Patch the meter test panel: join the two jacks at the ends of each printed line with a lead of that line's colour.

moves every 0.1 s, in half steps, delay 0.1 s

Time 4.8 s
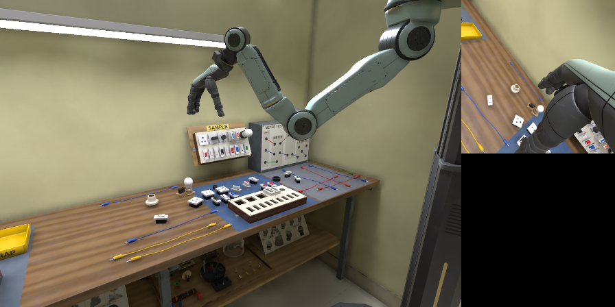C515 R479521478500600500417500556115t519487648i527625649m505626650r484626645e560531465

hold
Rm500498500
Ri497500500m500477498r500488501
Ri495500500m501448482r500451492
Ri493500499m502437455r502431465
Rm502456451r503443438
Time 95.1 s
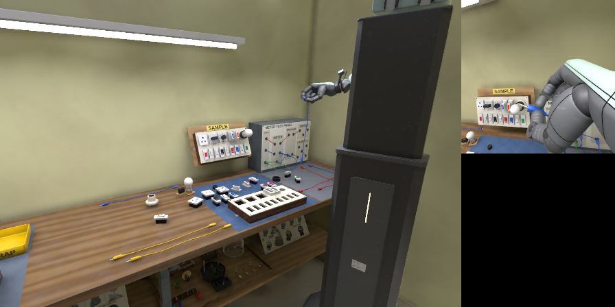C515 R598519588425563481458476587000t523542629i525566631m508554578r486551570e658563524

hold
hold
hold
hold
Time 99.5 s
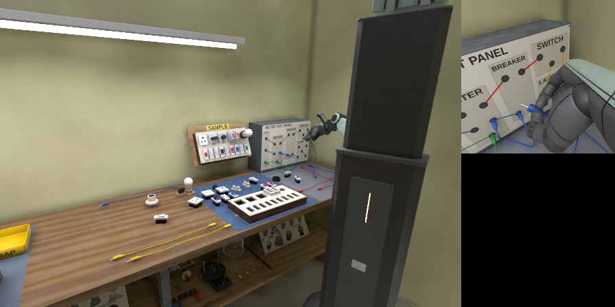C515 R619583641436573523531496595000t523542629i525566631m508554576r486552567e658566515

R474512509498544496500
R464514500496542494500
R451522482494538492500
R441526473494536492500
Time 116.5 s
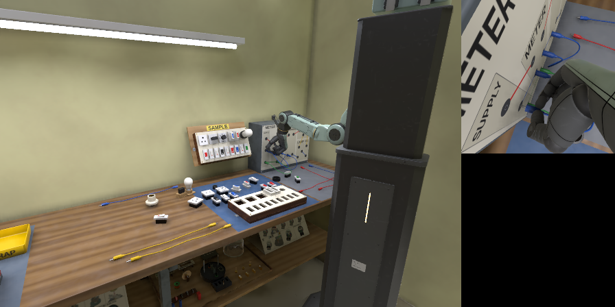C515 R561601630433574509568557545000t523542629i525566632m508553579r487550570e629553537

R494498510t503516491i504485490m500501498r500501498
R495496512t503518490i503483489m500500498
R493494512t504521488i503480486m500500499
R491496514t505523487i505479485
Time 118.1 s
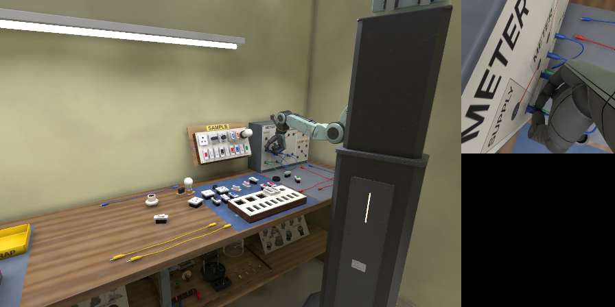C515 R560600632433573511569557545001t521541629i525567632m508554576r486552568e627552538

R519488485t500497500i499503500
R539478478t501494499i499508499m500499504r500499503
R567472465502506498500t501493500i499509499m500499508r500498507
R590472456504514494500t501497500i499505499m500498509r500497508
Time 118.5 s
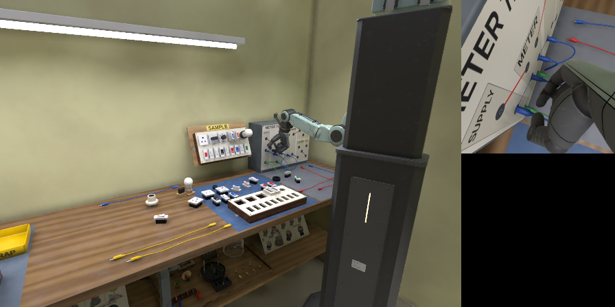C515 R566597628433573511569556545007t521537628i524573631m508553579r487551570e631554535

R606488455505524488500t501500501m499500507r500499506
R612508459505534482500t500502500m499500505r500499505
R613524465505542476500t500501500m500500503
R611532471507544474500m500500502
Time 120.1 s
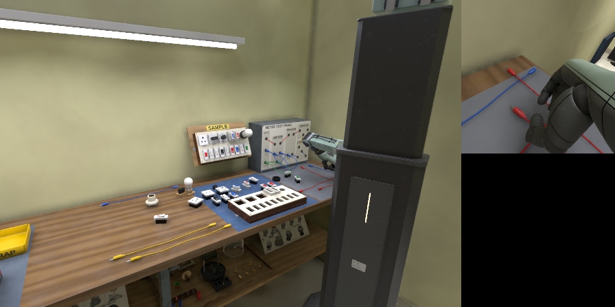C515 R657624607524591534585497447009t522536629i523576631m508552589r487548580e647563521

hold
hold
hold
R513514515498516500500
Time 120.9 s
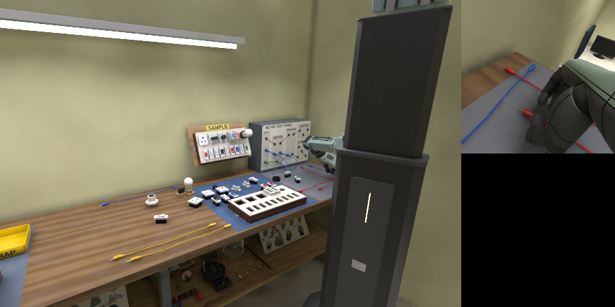C515 R662632612530591529574496433009t522536629i523576631m508552589r487548580e645559533

R506530504
R502516500
hold
hold
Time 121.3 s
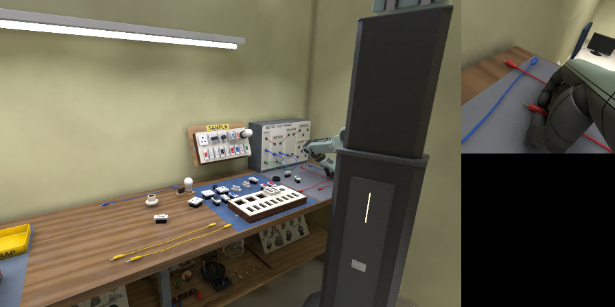C515 R663637613531591528573496432008t523537628i523576631m508552589r487548580e644556539

Rt499500501i500498500
Rt500503501i501495500
Ri501495500
Ri501495500
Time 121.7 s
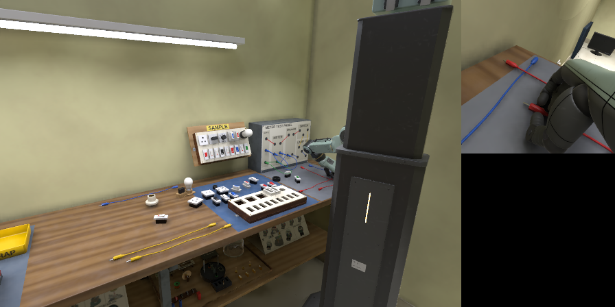C515 R663637613531591529573497432005t523539628i524573631m508552589r487548580e645556539

Rt499502501i500495500
Rt499502500i500495500
Rt500499500i500499499
Rt500501499i501498498r500500499
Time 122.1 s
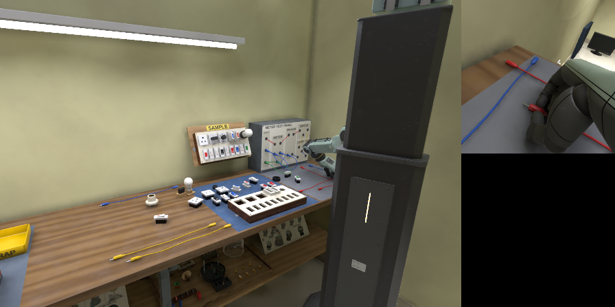C515 R663637613531591529573497432001t523540629i524568631m508552589r487548580e645556539

Rt500504498i501496497m500500497r500500497
Rt500507498i501494497m500500496r500500496
Rt500506498m500500496r500500496
Rt501507498i501494498m500500496r500500497
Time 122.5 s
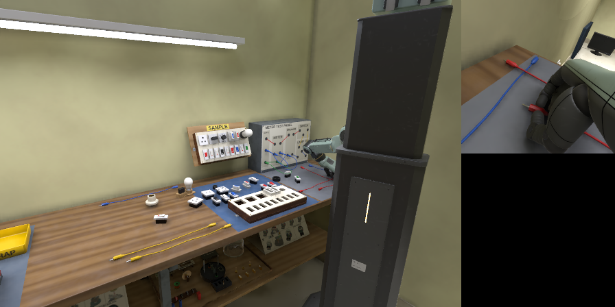C515 R663637613531591528573497432000t523541627i525567630m508552586r487548576e645556539

Rm500500496r500500497
Rm500500496r500501497
Rm500500496r500501497
R500498500i501494497m500500496r500501497
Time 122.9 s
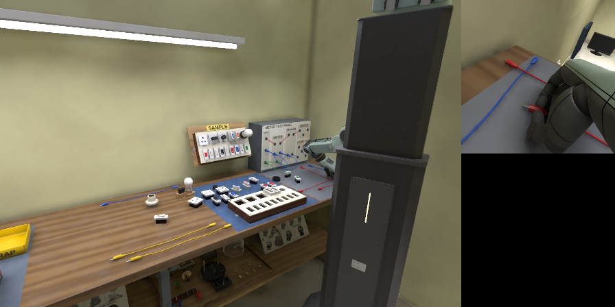C515 R663637613531591528573497432000t523541628i525567630m508552581r487549572e645556539

R490476506498492498500
R477448517498484494500i501495498m500501497r500501497
R455424528500470492500t500503499i500497499
R436412537500456490500t500504499m500502499r500501498
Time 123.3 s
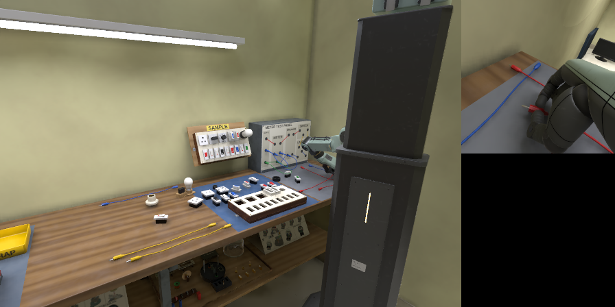C515 R660629616531590530578494438000t523542628i525567630m508553577r487550569e644556538

R423410535500452492500t500505498i500496498r500502499
R417410534500450494500t501505498i501495497
R413410526498450498500t501506498i501494497
R411412516496452504500t501506497
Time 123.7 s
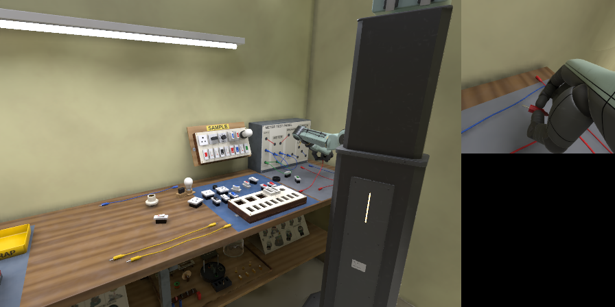C515 R643609624522589539595489470000t523542628i525567631m508554576r487552567e640558532

R406414510496452508500t501507497i501492497
R402420504494452510500
R396428501493452512500
R392440501491452514500
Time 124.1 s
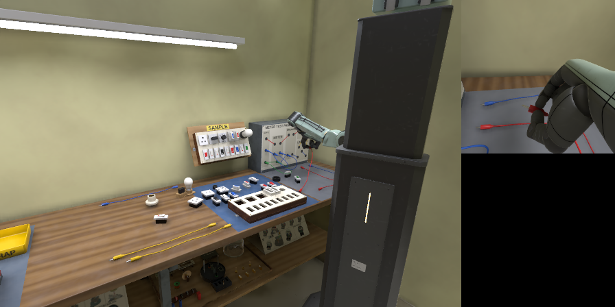C515 R621591626502592539600495506000t523542628i525566631m508554576r487552567e637559528

R386468503493450514500
R382496507497450514500
R389524521499456512500
R403540536500464510500
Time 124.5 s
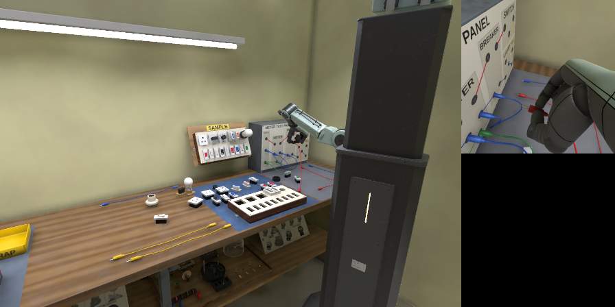C515 R595586627480593532591506542000t523542628i525566631m508554576r487552567e632558528

R428538543502478508500
R454528540502490504500
R479514525
hold
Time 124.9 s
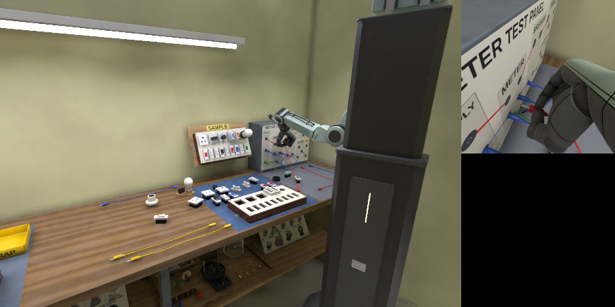C515 R580594636473592528584508554000t523542628i525566631m508554576r487552567e627554533

Ri501494496
Rt501504498i501496497
Ri501497498m500499501r500499501
Rr500499502
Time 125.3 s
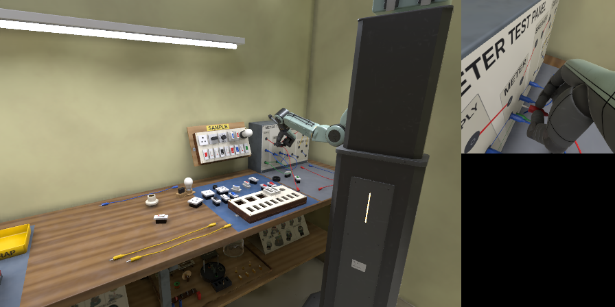C515 R581594636472592529584508554000t523542628i525566631m508554576r487552567e626554534

Rm500499502
hold
R496498502
R492498510498498500500
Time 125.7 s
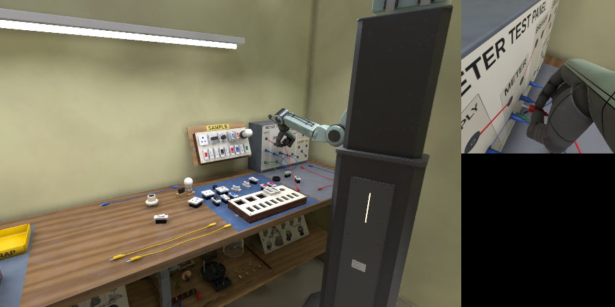C515 R580594636472592529584508554000t523542628i525566631m508553578r487551569e626554534

R489498517
R487498519498498500500
R489498515
R492498510
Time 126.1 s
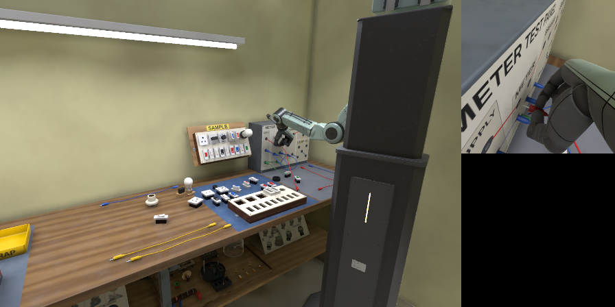C515 R578593640472592527583509555000t523542628i525566631m508553578r487551569e624551537

R496500506
R496500506
hold
hold
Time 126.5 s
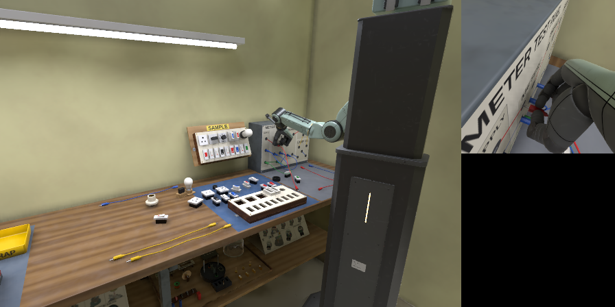C515 R577593641472592527583509555000t523542628i525566631m508553578r487551569e623550538

Ri501495498
Rt501505498m500501499
R498500502502500500500t501507497i501493496
R498500502506500504500t502514493i502487492m500500501
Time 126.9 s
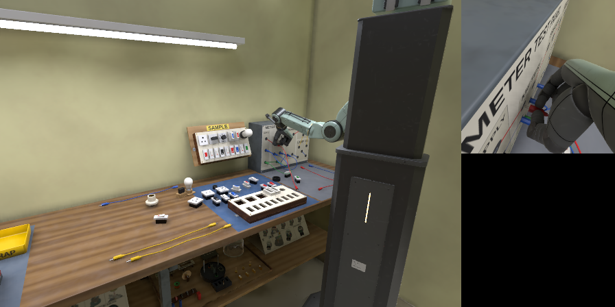C515 R577593641472592527583509555000t523542628i525566631m508554578r487551569e623550538

R498500502510502508500t503521488i504480486m500499501
R498500504510502508500t504525486i505477484m500500499
Rt504525485r500500499
R496496508
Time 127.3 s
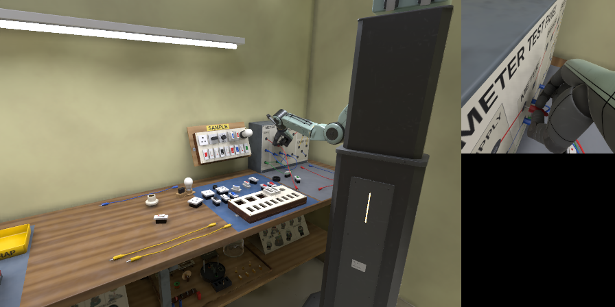C515 R577593642468589533583509555000t522543629i525566631m508554577r487551569e625552536

R492496510i506476483m500500499
R491494512
R491494512
R489494517
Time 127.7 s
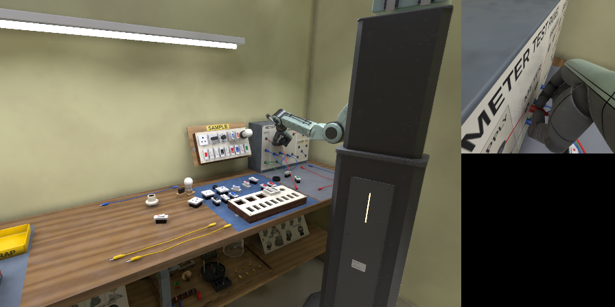C515 R576593643468589533583509555000t521543628i524566632m508554576r487551568e624551537

R485494519
R485496519
R487498515
R489496515
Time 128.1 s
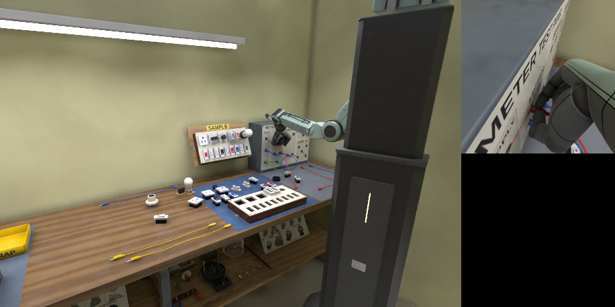C515 R575593644469589533583509555000t520543628i524567632m508554576r487551568e623549538

hold
hold
R494498508t503514493i503485491
R500500502t500501499i500498499
R500500500t500499500i500501500
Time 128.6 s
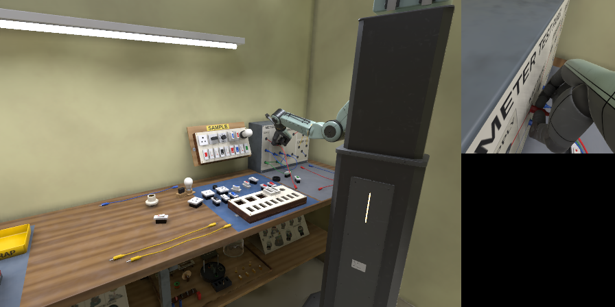C515 R575593644468589533583509555000t520543628i525567632m508554576r487551568e623550538

R500502500
R502502496t500499500i500501500
R506500492
R513488481t500496500i499503500
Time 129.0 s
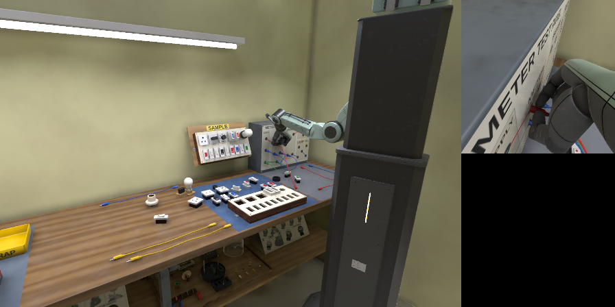C515 R575593644468589534583509555000t520542628i524568632m508554576r487551568e623550538

R525474467500496500500t501492500i499509499m500499504r500499504
R532470453500482500500t501493500m500500507r500498507
R538478442498468500500t501498500i499505499m500500507r500497508
R537488440498458502500t501501500i500501499m500500507r500499506
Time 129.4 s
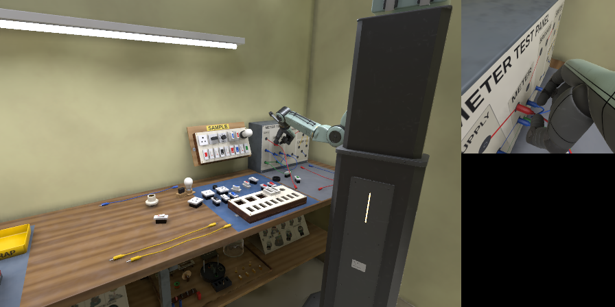C515 R579589637466589531580509560010t521535628i523576631m508553580r487550572e629556531

R532504443498446502500t501502500m500499506r500500504
R524516445498438500500i500499500
R520522451500436500500m500500502r500500502
R516526455498436502500m500500502
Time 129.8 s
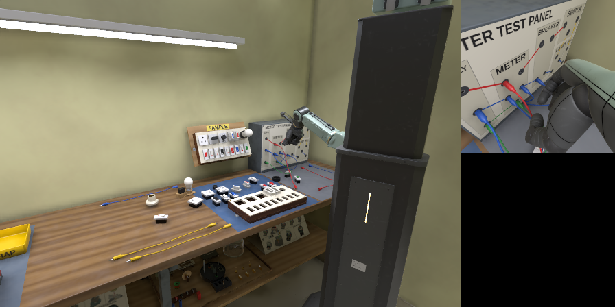C515 R586589623457589515551510586009t522536628i523577631m508552588r487549579e643564518

R514528457498438502500
R514528457498438502500m500500501
R514528455498436502500
R514528455498436502500
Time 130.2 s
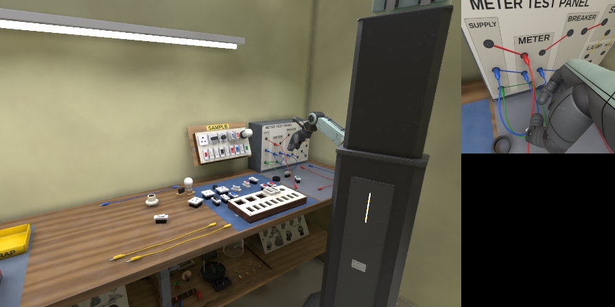C515 R589595611455589489499512599008t522537628i523576631m508552590r487549580e652566510

R516528453498436502500
R516526451496434502500
R512524451498434502500
R510524454498434502500
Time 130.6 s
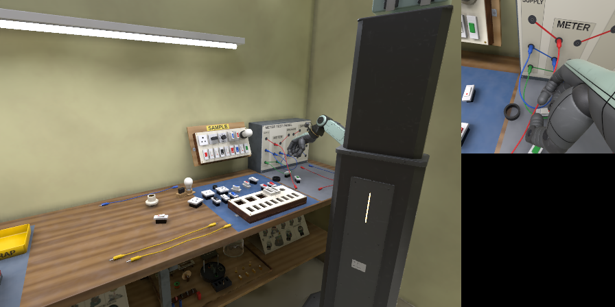C515 R592601599464588468452512587008t522537628i523576631m508552590r487549580e654566512

R504528460500434500500
R501530468502434498500
R495534472504434498500
R491538476506434500500
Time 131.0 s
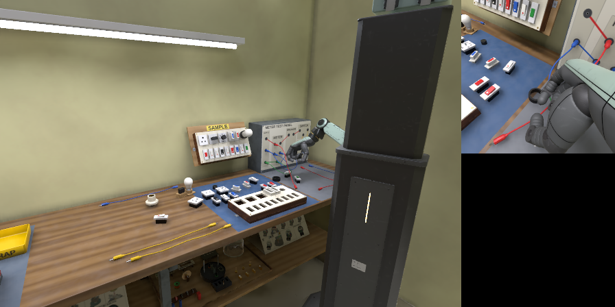C515 R594606591481588457420511559008t522537628i523576631m508552590r487549580e653565518

R491544476508434500500
R491548474508436500500
R491556474506448500500
R493558476506462502500
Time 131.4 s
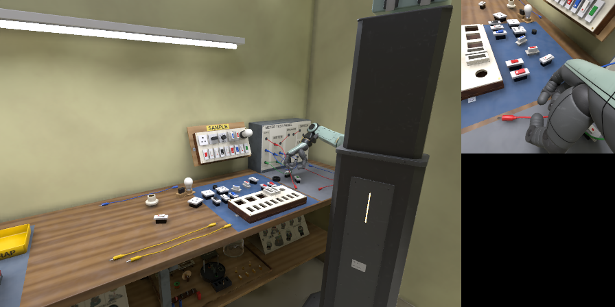C515 R593616585503591458401509513008t522537628i523576631m508552590r487549580e648561528

R497538484504478502500
hold
hold
hold
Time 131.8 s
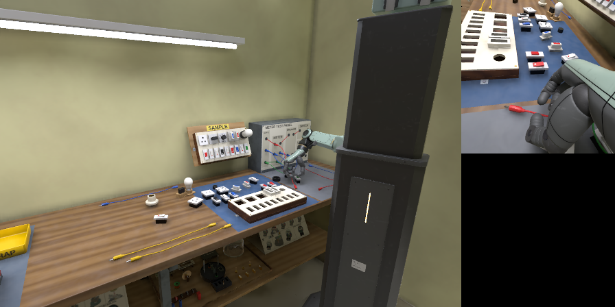C515 R592624582510592461400508495008t522537628i523576631m508552590r487549580e646560531

hold
R495512478496490508500
R490524456495482516500
R492540454495482514500
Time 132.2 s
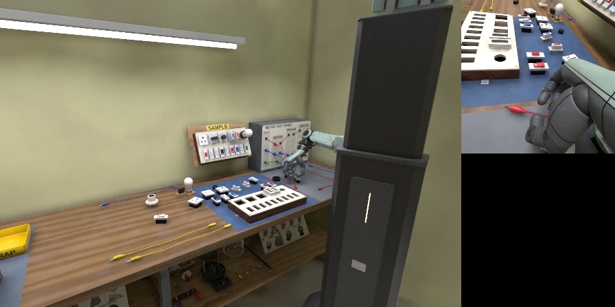C515 R591626579508591460401504490008t522537628i523576631m508552590r487549580e646560530

R496550464496488510500
R497546478498494506500
R500536490
R500518496
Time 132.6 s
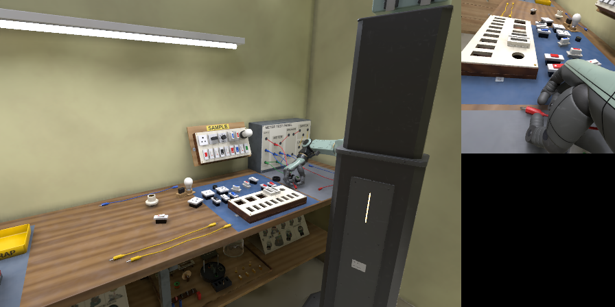C515 R590635572505591459402497482008t522537628i523576631m508552590r487549580e646560529

R500504498500500500500
Rt499502501i500496500
Rt500504501i501495500
Ri501494500
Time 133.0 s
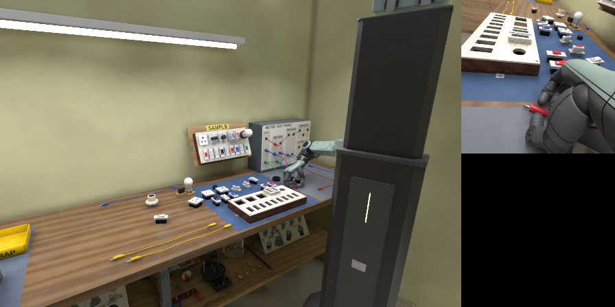C515 R590637572505591459402497482008t523537628i523575631m508552590r487549580e645560530

Ri501494500
Ri500495500
Rt499499500
Rt499501499i500496498m500500499r500500499
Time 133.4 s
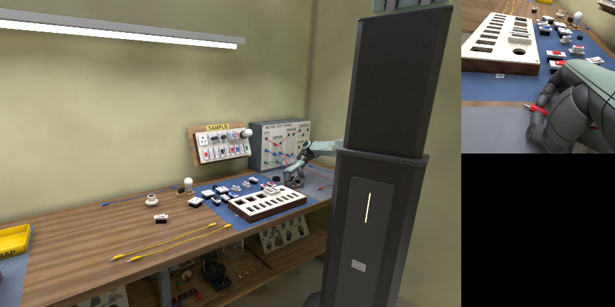C515 R590637572505591459402497482001t523540628i524569631m508552590r487549580e645560530

Rt499505498i501494496m500500496r500500496
Rt500508498i502492496
R502502500m500500496r500500496
Rm500500496r500500497
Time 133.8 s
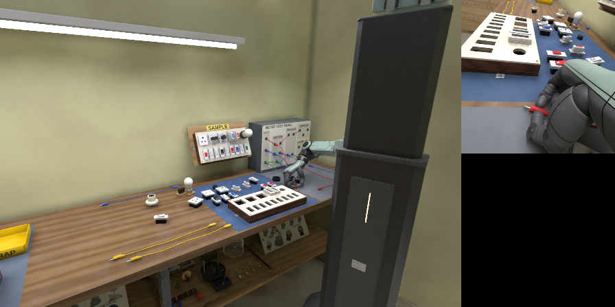C515 R590637572505591459402497482000t523540628i525566630m508552586r487549577e645560530

Ri501493496m500500496r500500497
Rm500500496r500501497
Rm500500496r500501497
hold
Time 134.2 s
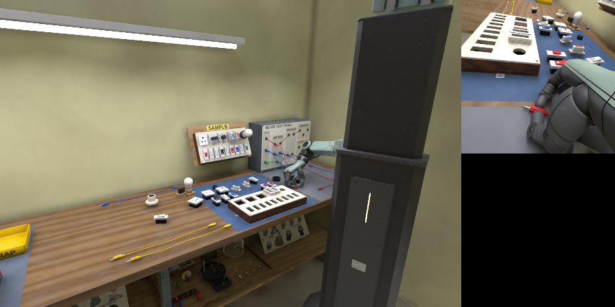C515 R590637572505591459402497482000t523541628i525566631m508552581r487549573e645560530

R498488502500508500500m500500497r500501497
R492464510502520496500
R489444519502536490500t501505498i501495497m500501498r500501497
R485440523501550488500i501494497r500501498
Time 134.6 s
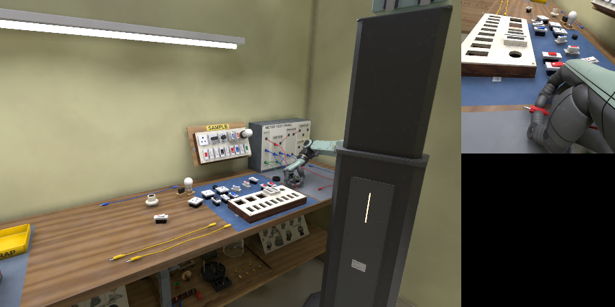C515 R589633573503591459401498489000t522541628i525566631m508552577r487550569e647561527

R483444525499560486500t501506498i501493497m500501499
R481450527497562486500t501507497i501492496m500501499
R481456529497562486500
R481456529495562488500
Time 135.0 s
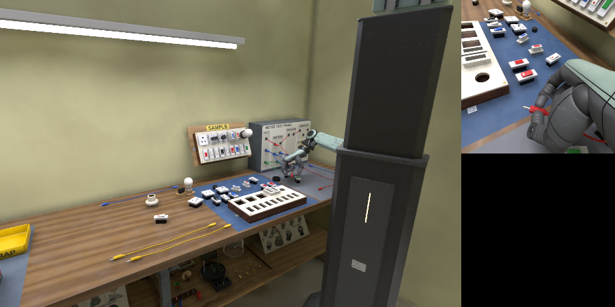C515 R585620580494591459407510536000t522541628i525566631m508554576r487551567e650565516

R483456529493562488500
R483458529493560488500
R483460527492562490500
R483460527490562492500
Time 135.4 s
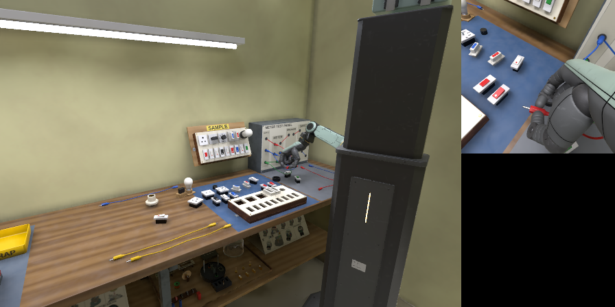C515 R581611585485590460431519570000t522541628i525566631m508554576r487551567e650566513

R485458529490562492500
R487458531488562493500
R487460531486560495500
R487460533486560497500
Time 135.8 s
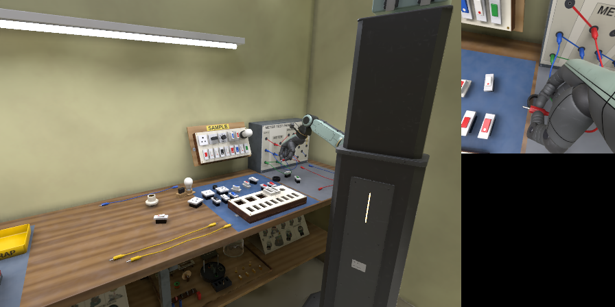C515 R577602592471588463472529591000t522541628i525566631m508554576r487551567e648565514

R490462534486560499500
R490462536486562501500
R490464536486562503500
R490464538486562505500
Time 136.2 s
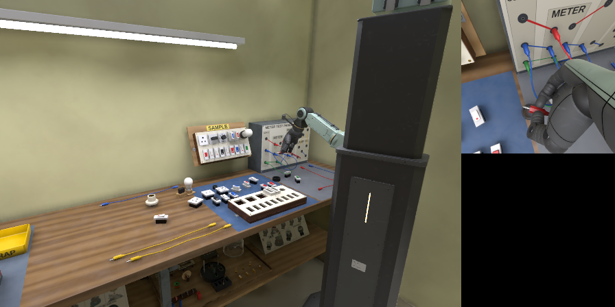C515 R574593600456585470515540591000t522541628i525566631m508554576r487551567e643563519

R488466541486560507500
R486468545488560509500
R482472553488560509500
R475474561488560511500
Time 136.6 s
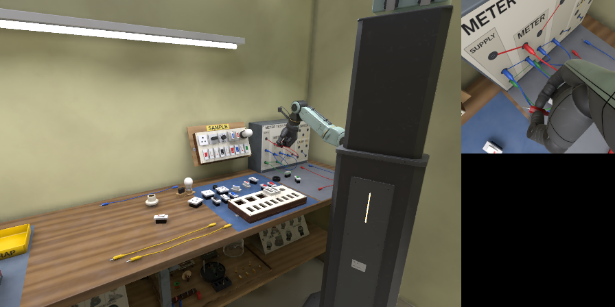C515 R571585611440579489555551566000t522541628i525566631m508554576r487551567e635558529

R471482563492548508500
R470496555496528504500
R480502537500514502500
R491502516
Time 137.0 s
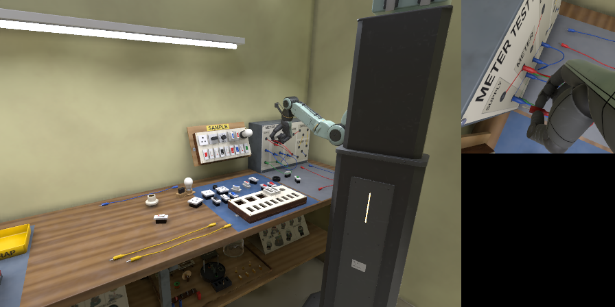C515 R564582625435575504569557545000t522541628i525566631m508554576r487551567e628552538

Rt501506498i500494497
Rt501504499i500496498
Rt501503499i501497498m500500501r500500501
Rm500499502r500500502
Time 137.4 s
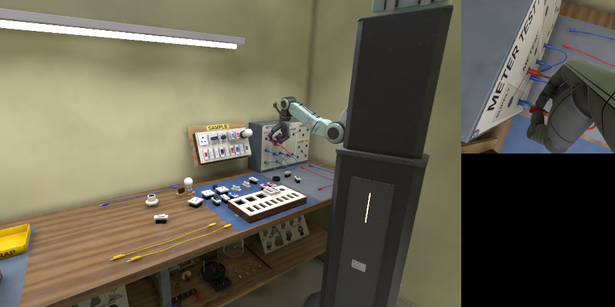C515 R564582626434575505569557544000t522541628i525566631m508554576r487551567e628552538

hold
R496498506498502500500m500500502r500499502
R491496512
R487498517498502500500
